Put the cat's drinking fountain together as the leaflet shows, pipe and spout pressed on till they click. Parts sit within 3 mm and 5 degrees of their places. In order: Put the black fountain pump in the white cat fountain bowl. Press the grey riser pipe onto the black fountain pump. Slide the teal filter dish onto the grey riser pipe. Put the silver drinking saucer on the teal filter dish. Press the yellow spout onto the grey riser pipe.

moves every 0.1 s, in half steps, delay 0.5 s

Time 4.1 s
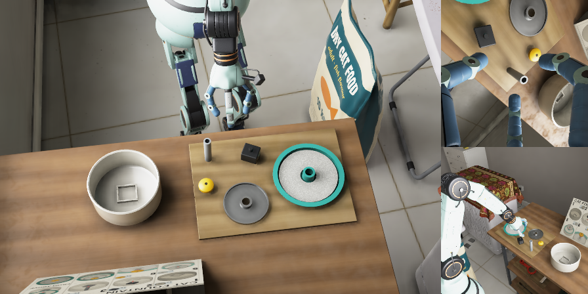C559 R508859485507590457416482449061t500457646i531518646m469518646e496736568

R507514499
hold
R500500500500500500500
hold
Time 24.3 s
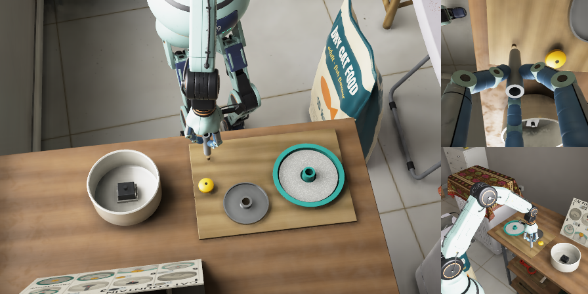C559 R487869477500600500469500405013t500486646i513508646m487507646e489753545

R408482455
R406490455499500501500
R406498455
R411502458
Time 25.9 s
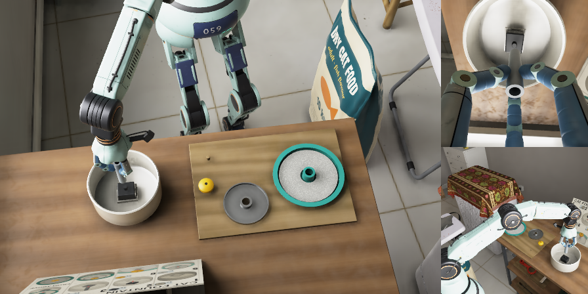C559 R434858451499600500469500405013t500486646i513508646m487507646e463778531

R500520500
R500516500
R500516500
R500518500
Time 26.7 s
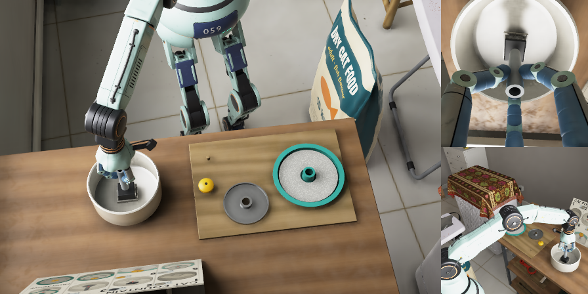C559 R434870451499600499469499405013t500486646i513508646m487507646e463781529

Ri470482476m531482475
R500516500t500525484i469482475
R500504500m531482474
R500496500
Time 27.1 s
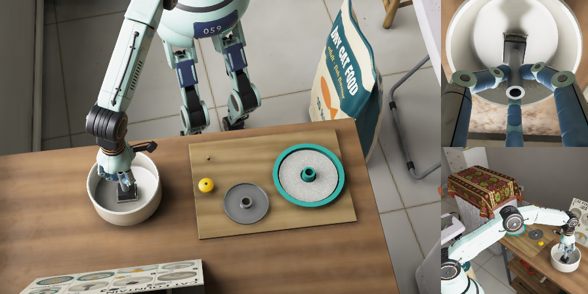C559 R434872451498600499469498405013t500487645i512508645m487507646e463782529

R500492500
R500492500
hold
hold
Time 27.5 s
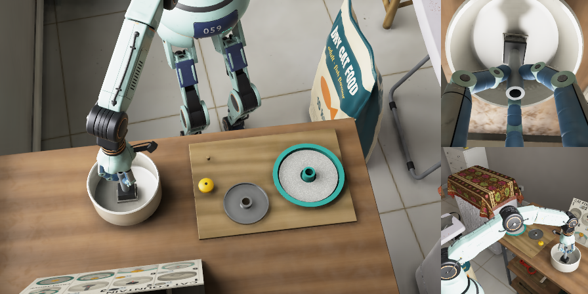C559 R434872451499600499470498405012t500487645i512508645m487507645e463782529

hold
R500502500
R500506500
R500506500
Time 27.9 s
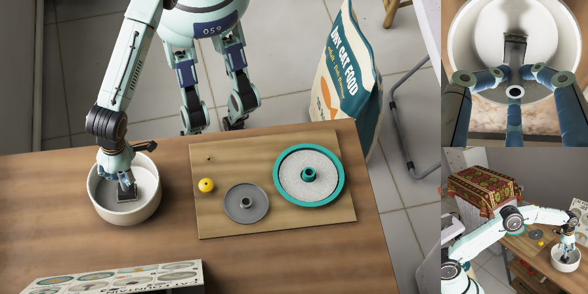C559 R434871451499600499469499405013t500487645i512508645m487507645e463781529

hold
hold
Rt500520489i476485483m525486483
Rt500507497i491494496m509495496
R500498500t500499500i501500500m499500500
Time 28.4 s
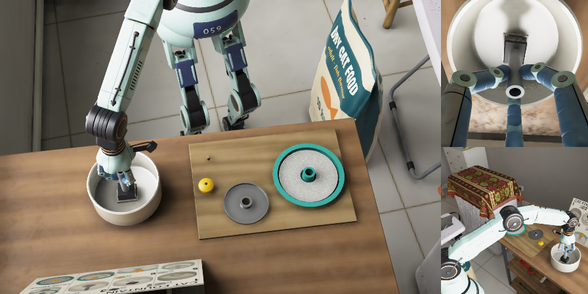C559 R434872451499600499469499405013t500487645i512508645m487507645e463782529

Rt500497500i502501500m498501500
Rt500496499i504502499m497502499
Rt500482500i515509500m485509500
Rt500481500i517510500m483510500
Rt500486501i513507501m488508501
Rm495503500
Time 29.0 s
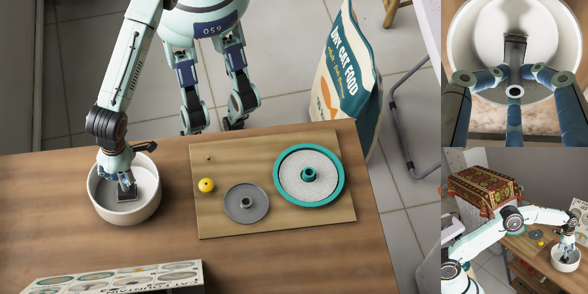C559 R434872451499600499469499405016t500484646i514509646m485508646e463782529

hold
R500498500
R500484500
R503464500501500499500
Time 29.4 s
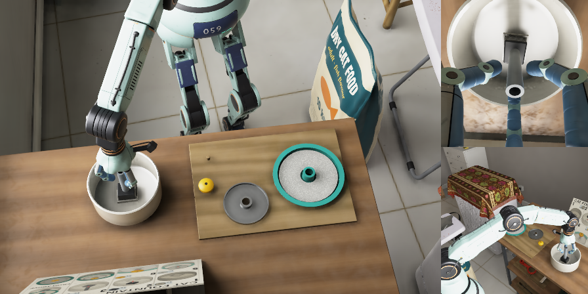C559 R434872451499600499469499405049t500467646i527516646m472516646e463782529

R516440502500500497500
R532428505496500499500
R565446509484500501500
R595474513475500503500
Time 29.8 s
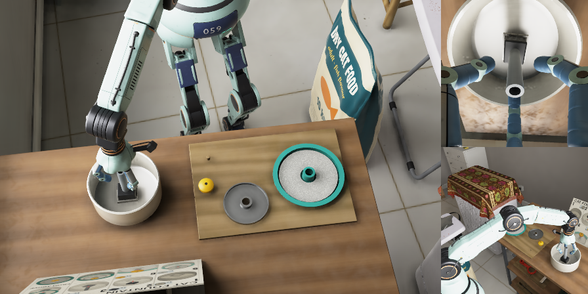C559 R434870451499600499469499405054t500465647i530518646m470517646e463781529

R607492518470500501500
R607502518469500500500
R606508516469500503500
R606510516470500501500
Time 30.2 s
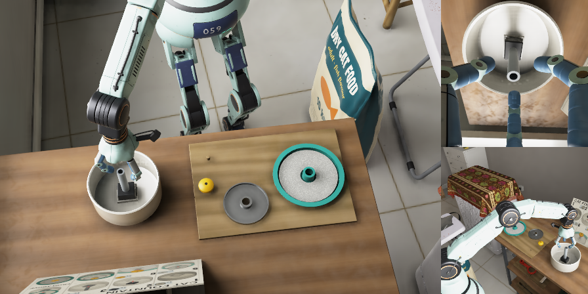C559 R442858452499600494469494405054t500465647i531518646m470517646e468769534

R606512516480500497500
R606516516489500494500
R605520512496498493500
R605522512500498492500
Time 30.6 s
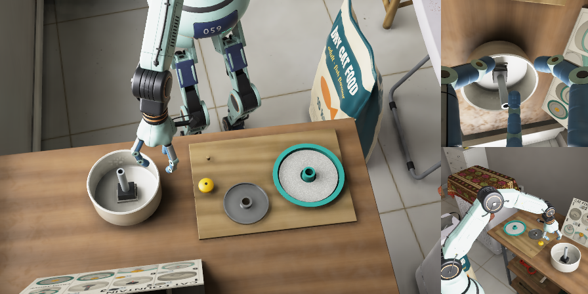C559 R466858455498595470470471409055t500465647i531518646m470517646e482752546

R605526512500498492500
R606528514500498492500
R603528514500498492500
R603528514499498490500
